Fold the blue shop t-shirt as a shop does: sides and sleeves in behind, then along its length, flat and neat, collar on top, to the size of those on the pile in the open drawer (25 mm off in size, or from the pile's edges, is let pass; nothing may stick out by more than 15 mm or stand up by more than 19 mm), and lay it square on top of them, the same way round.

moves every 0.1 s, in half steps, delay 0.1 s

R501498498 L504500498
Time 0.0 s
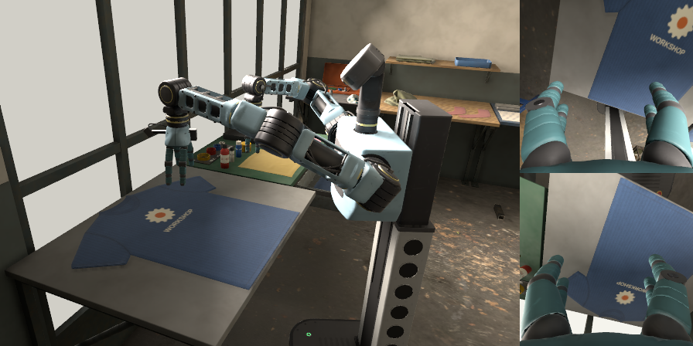C524 R495628605500600500499500400112t519434631i519566631m481566631r481434631e556587649 L446613504500600500502500600112t519566631i519434631m481434631r481566631e512572467

L503500499502500501500
L501504506506500502500
L495510518515500503500
L491518535528498502500e497510491
L486524553543496505500e494510484
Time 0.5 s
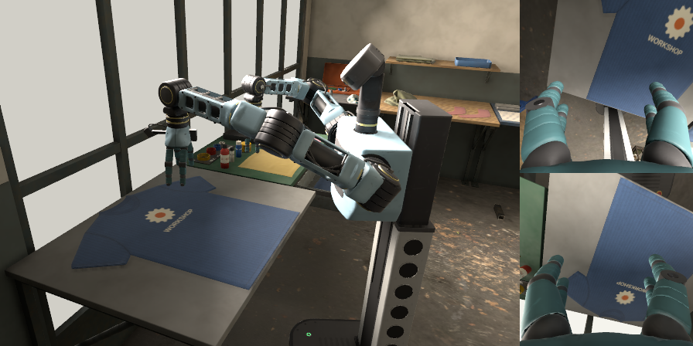C524 R495628605500600500498500400112t519434631i519566631m481566631r481434631e556587649 L446614506499600504502496600112t519566631i519434631m481434631r481566631e512573466

L482526570557492505500e495512475
L479524585569484505500e495514465
R504498498 L477514598581474502500e496516459
L485498618593460495500e497514454
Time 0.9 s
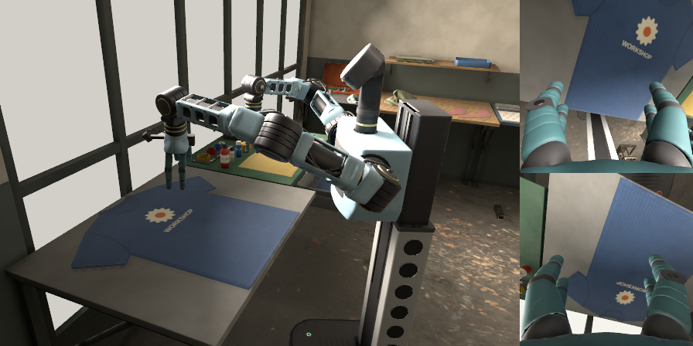C524 R495628605500600500498500400112t519434631i519566631m481566631r481434631e556587649 L442618518496594533497467594112t519566631i519434631m481434631r481566631e511575462

L497476636602444482500e500512454
L510456642607430464500e505510453
L517442632610416444500e505510453
L515440607611406425500e508510450
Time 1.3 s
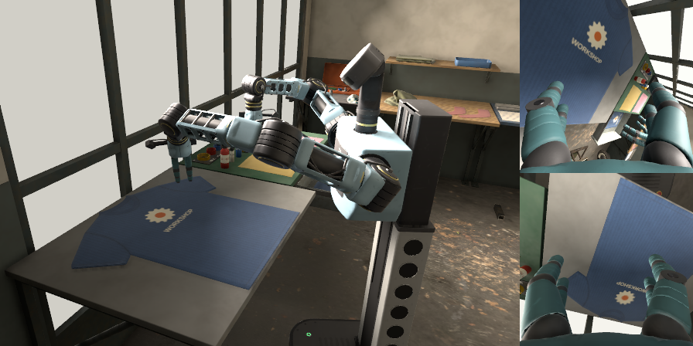C524 R495628605500600500499500400112t519434631i519566631m481566631r481434631e556587649 L442614540488566574468427560112t519566631i519434631m481434631r481566631e512576455

L507450572608396409500e507514447
L498470535602388392500e508514450
L494498506592384381500
L499532480582380375500
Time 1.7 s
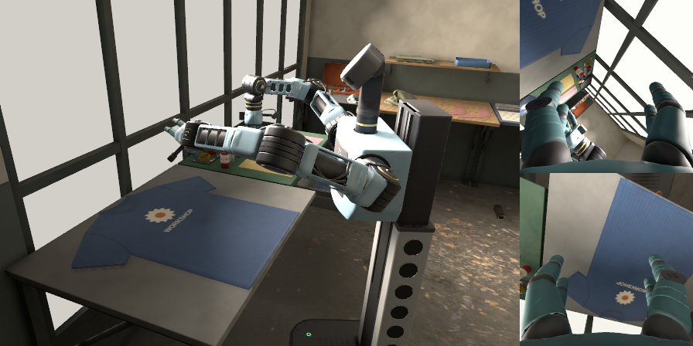C524 R495628605500600500498500400112t519434631i519566631m481566631r481434631e556587649 L442605553463528588420442485112t519566631i519434631m481434631r481566631e513577448

L512568457569378373500e503512478
L515582435559374373500e500510490
L487586376553358374500
L451584276550338379500e513498470
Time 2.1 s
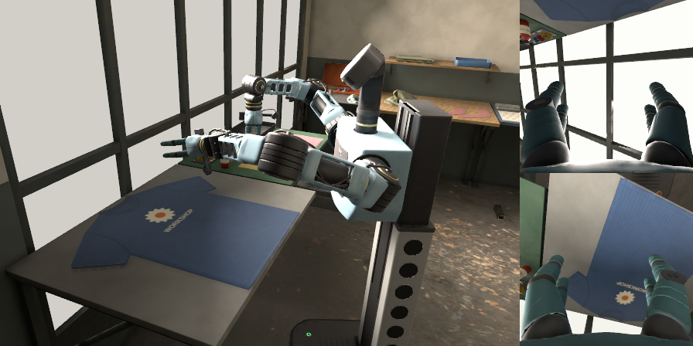C524 R495628605500600500498500400112t519434631i519566631m481566631r481434631e556587649 L441614546431535563438516423112t519566631i519434631m481434631r481566631e514579445

L444586187547322384500e528500441
L472586145543320389500e538502422
L525580160542330395500e544504421
L571568210540348402500e545508427
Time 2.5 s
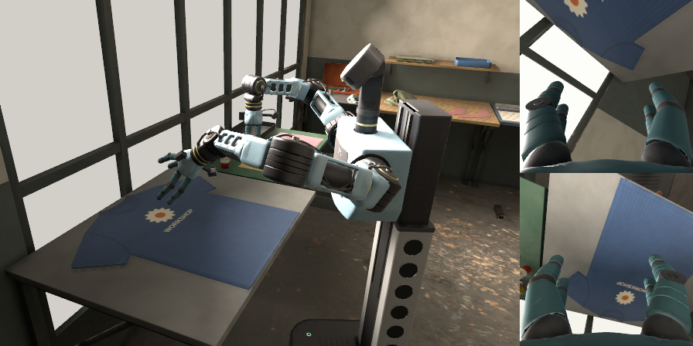C524 R495628605500600500499500400112t519434631i519566631m481566631r481434631e556587649 L433629500432573509541548422112t519566631i519434631m481434631r481566631e519579434

L601550269536368411500e543508437
L610534326534390421500e537508448
L603520372530410431500e532508459
L588510410525430445500e526508469
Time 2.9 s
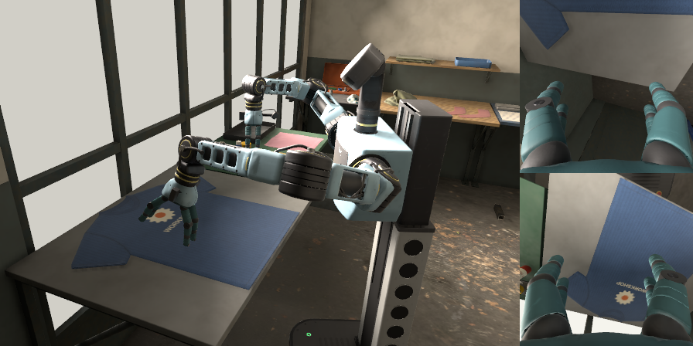C524 R495628604500600500499500400112t519434631i519566631m481566631r481434631e556587649 L448638463475596493595524480112t519566631i519434631m481434631r481566631e526580424

L567504439519450457500e516508480
L545498463512468472500
hold
L511498491502492494500
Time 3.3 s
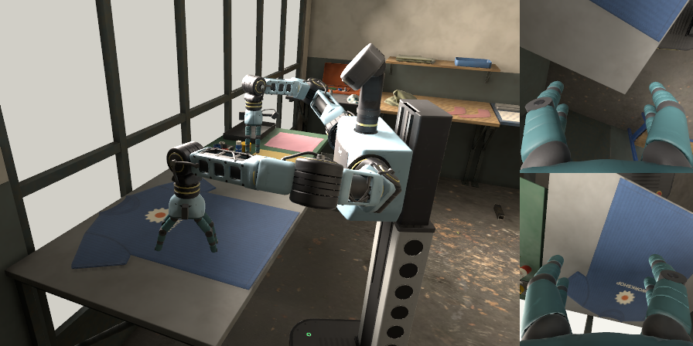C524 R495627604500600500498500400112t519434631i519566631m481566631r481434631e556587649 L459639454499600500600502509112t519566631i519434631m481434631r481566631e529581420

hold
L501498498
hold
hold
hold
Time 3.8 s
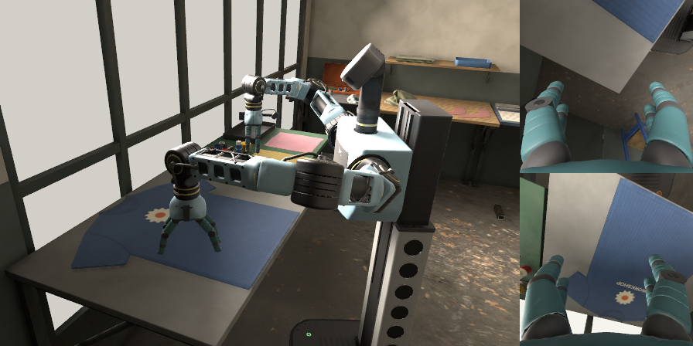C524 R495628604500600500498500400112t519434631i519566631m481566631r481434631e556587649 L460639453500600500599500511112t519566631i519434631m481434631r481566631e529581420

hold
L503498499
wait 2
B500501499
B498504496
B496508491
B494513485
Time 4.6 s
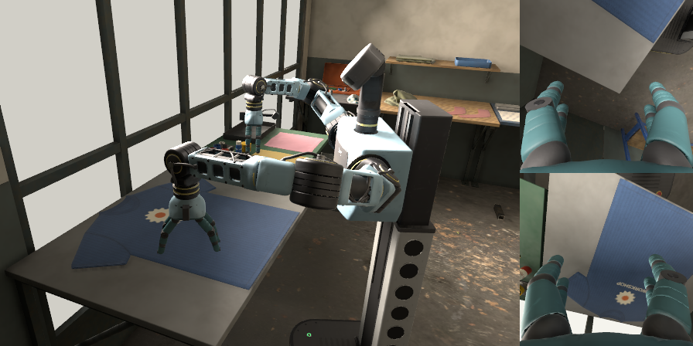C524 R497628604500600500497500400112t519434631i519566631m481566631r481434631e558587648 L459639454500600500600500509112t519566631i519434631m481434631r481566631e528581419

B492518480
B490522476
B489526472
B488531467
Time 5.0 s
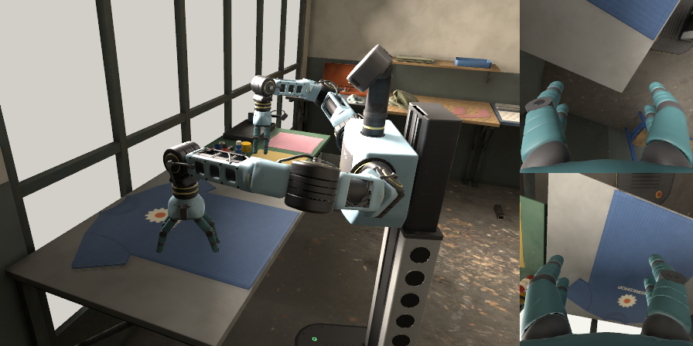C524 R506628601500600500490500400112t519434631i519566631m481566631r481434631e570587641 L458639453500600500600500503112t519566631i519434631m481434631r481566631e525581415

B486535462
B484539458
B482542454
R502498497 B481546450
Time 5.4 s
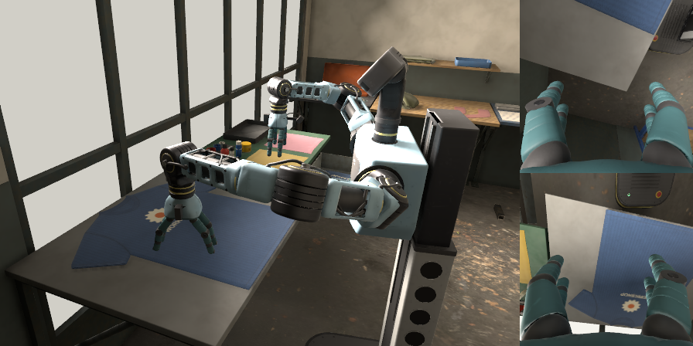C524 R522628595500600500478500402112t519434631i519566631m481566631r481434631e591587626 L456639454500600500600500490112t519566631i519434631m481434631r481566631e518581407

B480549446
B480553442
B479556439
B477559437
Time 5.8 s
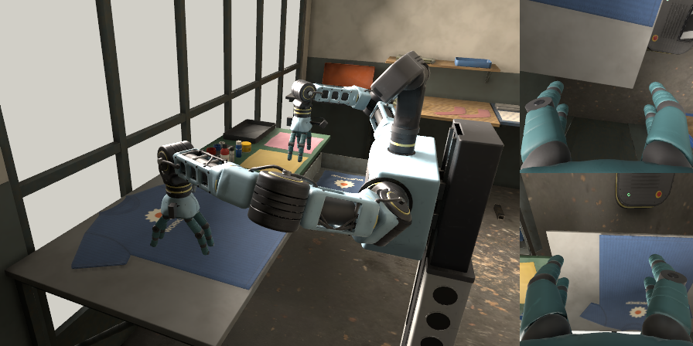C524 R543628583500600500462500408112t519434631i519566631m481566631r481434631e615587601 L454639455500600500596500473112t519566631i519434631m481434631r481566631e506581399

B476561434
B475563432
B475565429
B475567428
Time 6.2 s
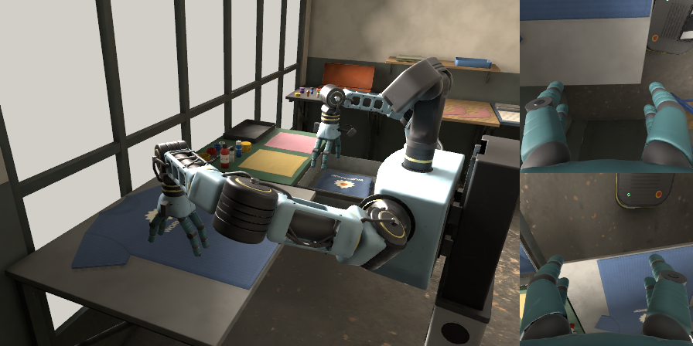C524 R564628563500600500444500417112t519434631i519566631m481566631r481434631e639587567 L452639457500600500589500454112t519566631i519434631m481434631r481566631e491581391

B474569426
B474570425
B474570424
B474571424
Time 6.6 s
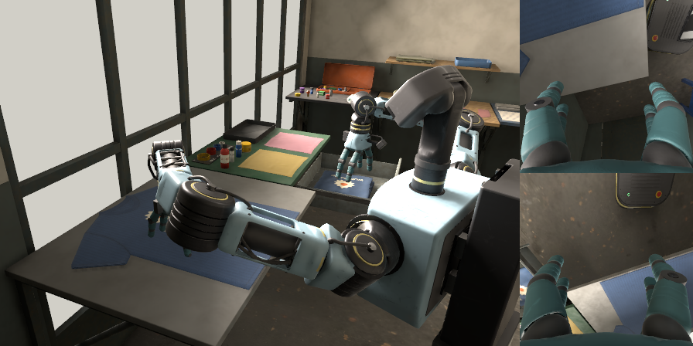C524 R582627538500600500427500432112t519434631i519566631m481566631r481434631e656587525 L449639459500600500577500436112t519566631i519434631m481434631r481566631e473581386

B473571423
B473571423
B473570424
B474570425
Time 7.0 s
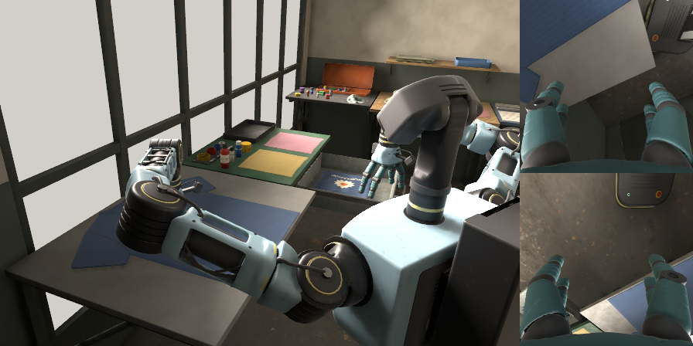C524 R595628508500600500413500450112t519434631i519566631m481566631r481434631e664587479 L447639462500600500560500420112t519566631i519434631m481434631r481566631e454581386

B474569426
B474568427
L499500497 B475566429
B476564431
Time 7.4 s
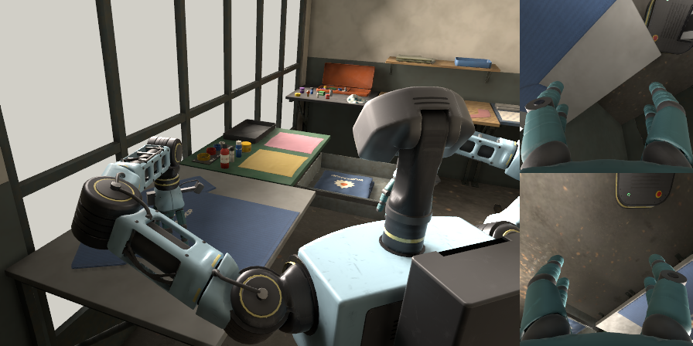C524 R600628478500600500404500471112t519434631i519566631m481566631r481434631e661587434 L445639465500600500541500409112t519566631i519434631m481434631r481566631e436581389

B477561433
B477559436
B478556439
B479553442
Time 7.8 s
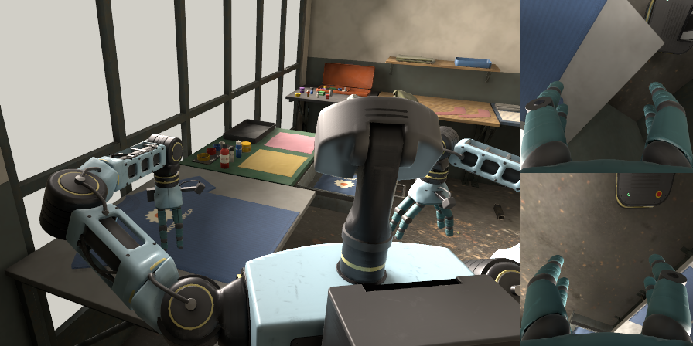C524 R599628451500600500401500490112t519434631i519566631m481566631r481434631e651587396 L445639468500600500523500403112t519566631i519434631m481434631r481566631e421581396

B480550445
B481547449
B482544453
B484540457
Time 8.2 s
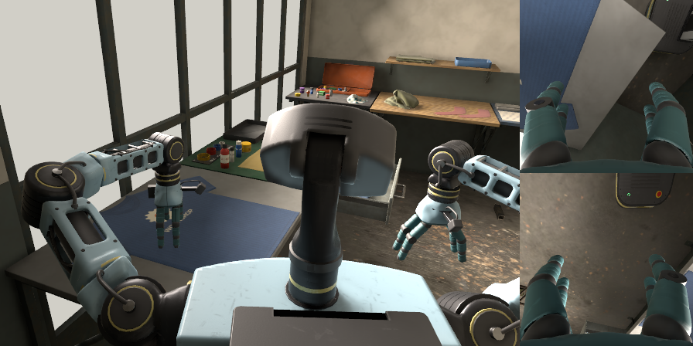C524 R595627430500600500400500505112t519434631i519566631m481566631r481434631e637587368 L445639471500600500507500400112t519566631i519434631m481434631r481566631e410581403

B485535461
B487531466
B488527470
B490523475
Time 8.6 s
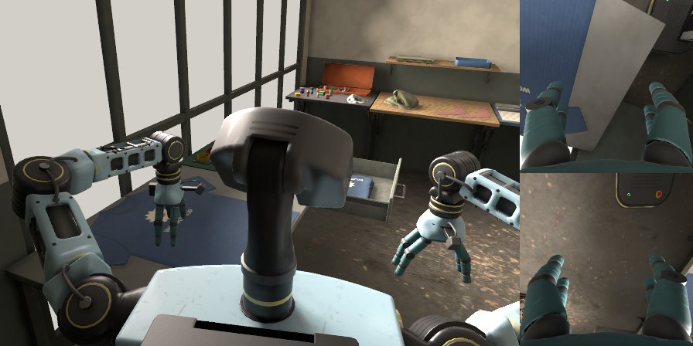C524 R590627416500600500401500516112t519434631i519566631m481566631r481434631e626587350 L445639472500600500496500400112t519566631i519434631m481434631r481566631e403581409

B492519480
B494514485
B496509489
B498505494
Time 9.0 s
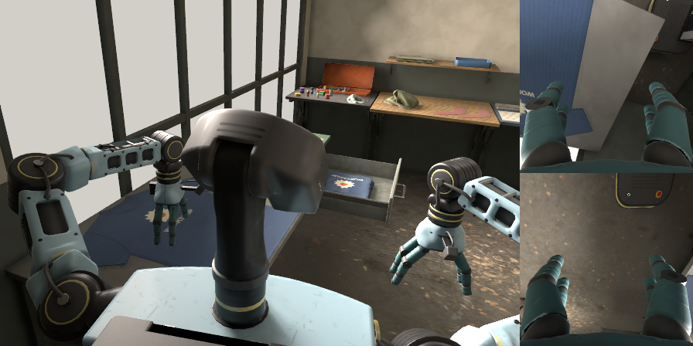C524 R587627410500600500402500521112t519434631i519566631m481566631r481434631e619587342 L445639473500600500492500400112t519566631i519434631m481434631r481566631e400581412

hold
hold
hold
hold
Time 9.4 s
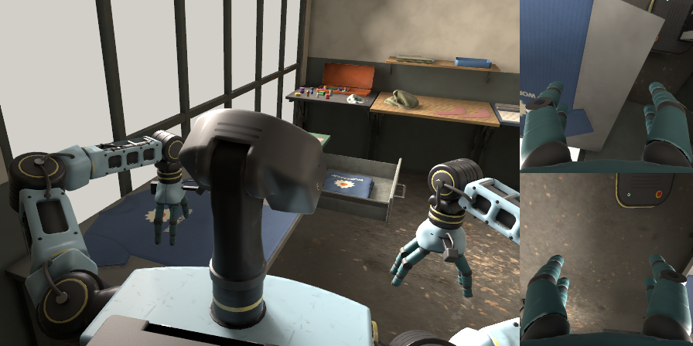C524 R587628409500600500402500521112t519434631i519566631m481566631r481434631e619587341 L446639473500600500491500400112t519566631i519434631m481434631r481566631e400581412

hold
B501502499
B505507497
B511515493
B517524489
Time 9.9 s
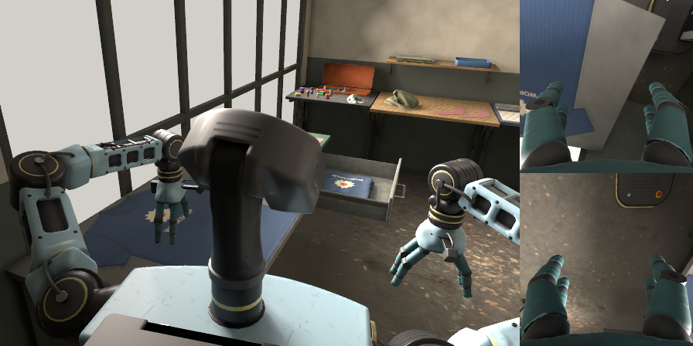C524 R586628410500600500402500522112t519434631i519566631m481566631r481434631e617587343 L445638476499600500490500400112t519566631i519434631m481434631r481566631e398581415

B523532485
B528538482
B532543480
B535548478
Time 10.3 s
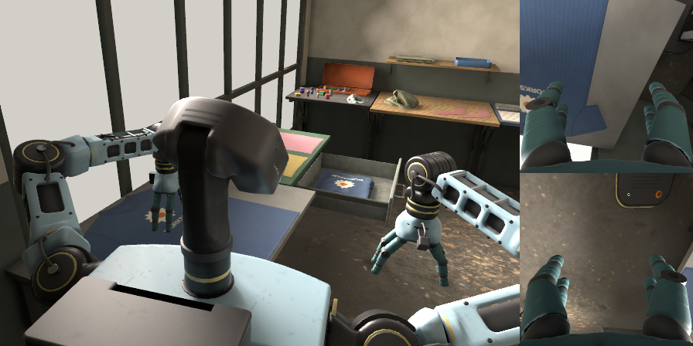C524 R577628421500600500404500527112t519434631i519566631m481566631r481434631e604587351 L439639493500600500485500401112t519566631i519434631m481434631r481566631e390581435

B538552476
B540554474
B542555474
B542556474
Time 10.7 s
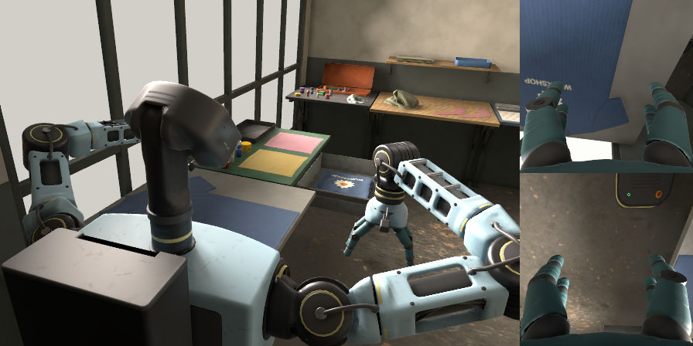C524 R564627436500600500406500534112t519434631i519566631m481566631r481434631e587587364 L433639519500600500478500402112t519566631i519434631m481434631r481566631e379581464

B540555474
B538552475
B536548477
B533543480
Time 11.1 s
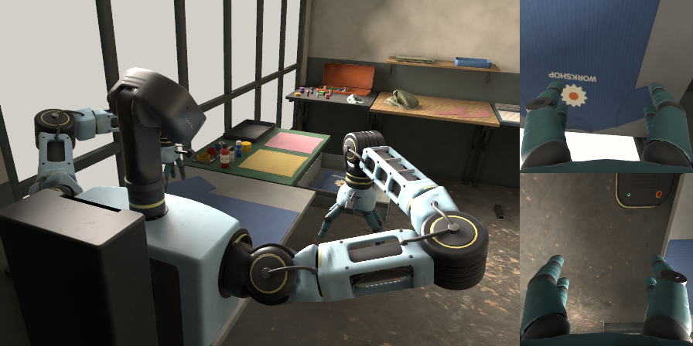C524 R553627452500600500409500541112t519434631i519566631m481566631r481434631e571587378 L428639544500600500471500404112t519566631i519434631m481434631r481566631e371581493

B528538482
B523532485
B518525488
B512517492
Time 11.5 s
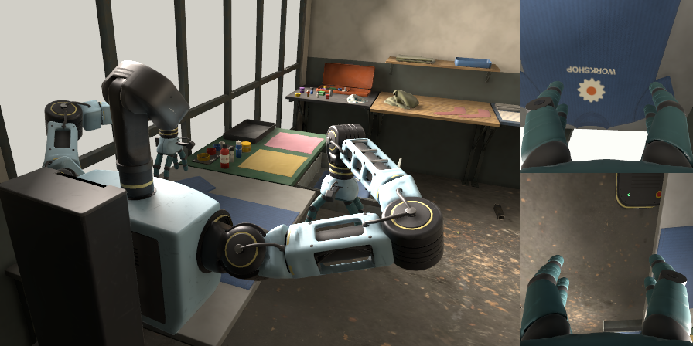C524 R547627462500600500411500545112t519434631i519566631m481566631r481434631e561587387 L427639560500600500466500406112t519566631i519434631m481434631r481566631e367581512

B506508496
hold
hold
hold
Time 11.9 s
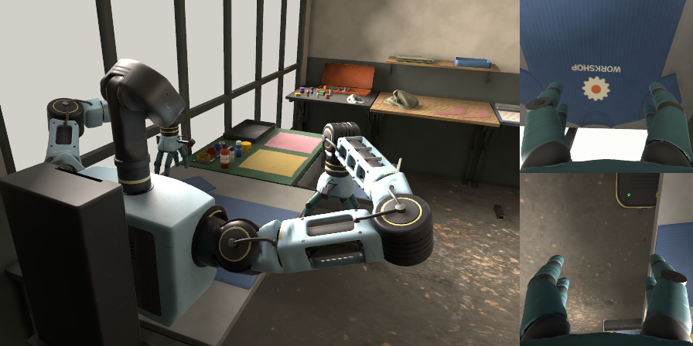C524 R547627463500600500411500546112t519434631i519566631m481566631r481434631e560587389 L427639562500600500466500406112t519566631i519434631m481434631r481566631e367581514

hold
hold
hold
hold
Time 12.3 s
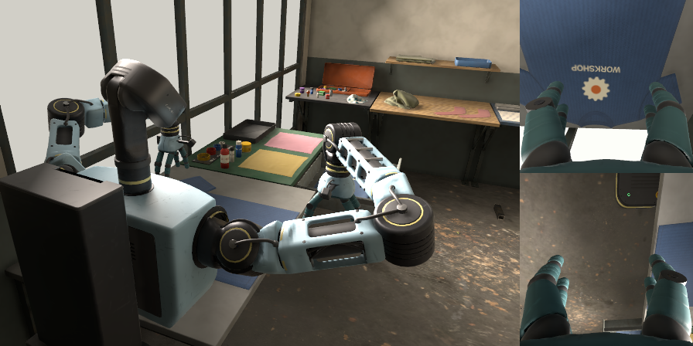C524 R547628463500600500411500546112t519434631i519566631m481566631r481434631e560587389 L427639562500600500466500406112t519566631i519434631m481434631r481566631e367581514

R497500498t500501500i500499500m500499500r500501500 L497498498t500499500i500501500m500501500r500499500
R487506508500492500500t500503501i500496502m500496502r500504502 L482504498t500497501i500505502m500505502r500495502
R474512521500486500500t500507502i500489503m500489503r500511503 L467508499t500493502i500511503m500511503r500489503
R460516531500478500500t500502501i500496501m500496501r500504501 L451514498t500497501i500504501m500504501r500496501
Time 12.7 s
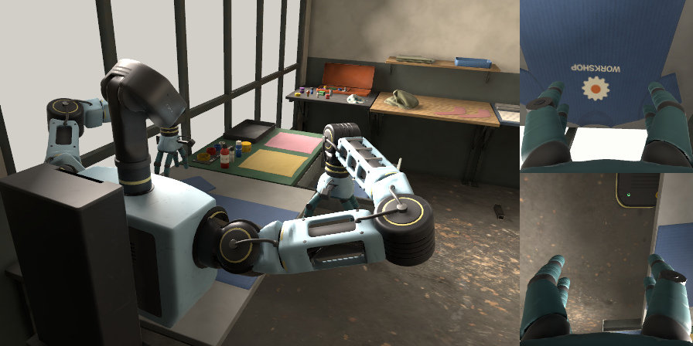C524 R546628464500600500410500543108t519437632i519562633m481562633r481438633e560586390 L425639562500600500466500406108t519563632i519438633m481438633r481562633e365582514

R451520540500474500500t500507502i500488503m500488503r500512503 L441516499t500493502i500511503m500511503r500489503
R448524542500468500500t500500499i500500499m500500499r500500499 L433518498t500500499i500500499m500500499r500500499
R444528544502466501500t500509501i500487502m500487502r500513502 L429518498t500492501i500513502m500513502r500487502
R441530547502462501500t500499498i500504497m500504497r500496497 L425522500500502500500t500500498i500497497m500496497r500503497
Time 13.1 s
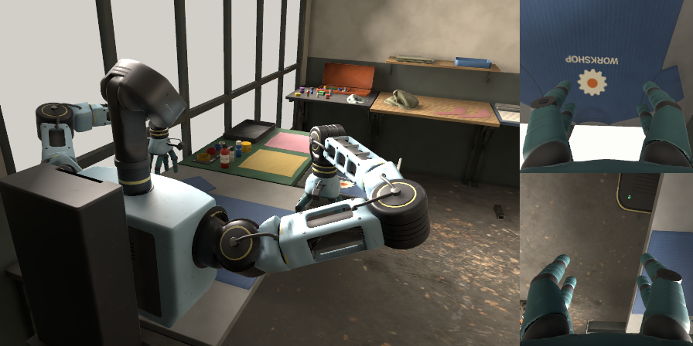C524 R538632471500600499404500528095t519442633i519554634m481554634r481446634e560582398 L416642562500600500466500406096t519558633i519446634m481446634r481554634e358585512

R438534550502460501500t500502500i500497500m500497500r500503500 L422524498t500496501i500506501m500506501r500494501
R436536551502458501500t500513501i500481500m500481500r500519500e485476572 L419526498t500501498i500495497m500495497r500505497
R435538553502456501500t500501499i500502498m500502498r500498498 L419528498t500496500i500505500m500506500r500495500
R436542551502454501500t500499498i500505497m500505497r500495497 L419530498t500485501i500522500m500522500r500478500
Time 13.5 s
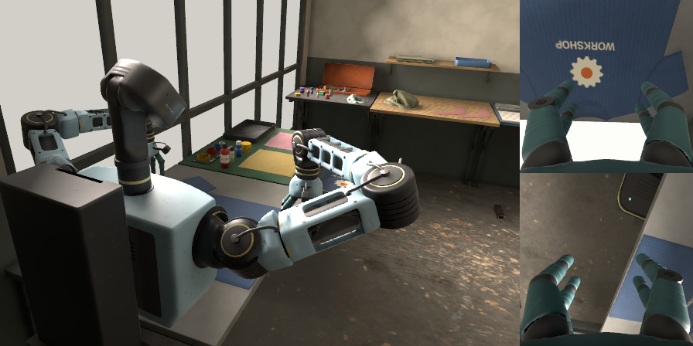C524 R528638479500600499400500506077t519451633i519544634m481544634r481456634e558579409 L403646562500600500465500406092t519555632i519447633m481447633r481553633e349590508

R436544551502452501500t500501499i500499499m500499499r500501499 L420534497t500498499i500500498m500500498r500500498
R439546551502450501500t500516500i500476499m500476499r500524499 L420534497t500501499i500496498m500496498r500504498
R440548549503448499500t500503500i500499499m500499499r500501499 L420536497500502500500t500498499i500501499m500501499r500499499
R443550548503448499500t500499499i500503498m500503498r500497498 L423538496t500498499i500499499m500499499r500501499
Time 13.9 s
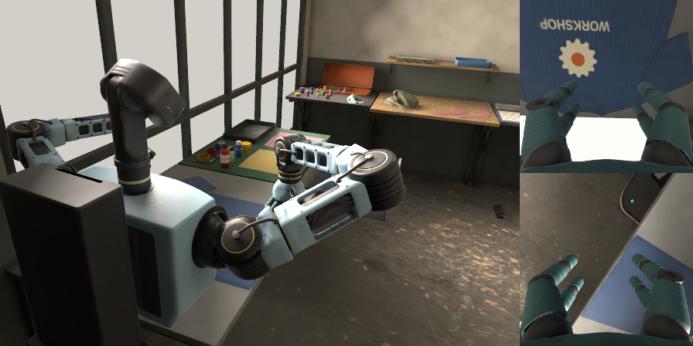C524 R519645488500600499402500480065t519457632i519538633m481538633r481462633e554578421 L390652562500600500464500407081t519549632i519452632m481452632r481548632e342596503

R444552547502448501500t500498499i500507498m500507498r500493498 L427540497t500494500i500509500m500509500r500491500
R446552543502448501500i500502499m500502499r500498499 L433542496t500498499i500500499m500500499r500500499
R450554541502446501500t500504500i500498500m500498500r500502500 L435542497t500493500i500510500m500510500r500490500
R455554537502446501500i500495500m500495500r500505500 L440542496t500497499i500501499m500501499r500499499
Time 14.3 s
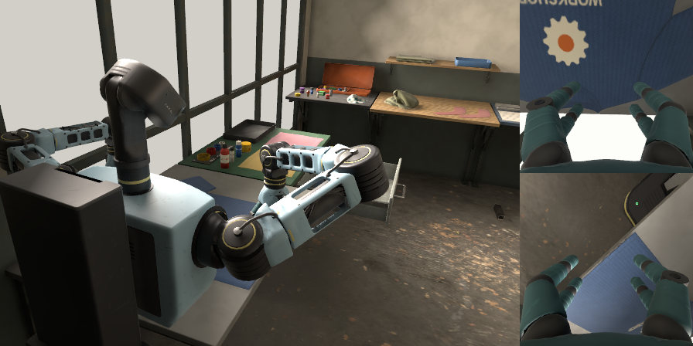C524 R510653495500600499412500453073t519455631i519545631m481545631r481455631e550581433 L379659562501600500464500407070t519544631i519458632m481458632r481542632e337601498

R460554534502448501500t500509499i500484499m500484499r500516499 L443542495499502502500t500493500i500510499m500510499r500490499
R464554529502448501500t500503500i500496500m500496500r500504500 L449542497t500499500i500500499m500500499r500500499
R468554526503450499500t500513499i500483498m500483498r500517498e475522544 L453542497t500493500i500510499m500510499r500490499
R473554523503452499500t500502500i500502500m500502500r500498500 L459542496t500498500i500499500m500499500r500501500
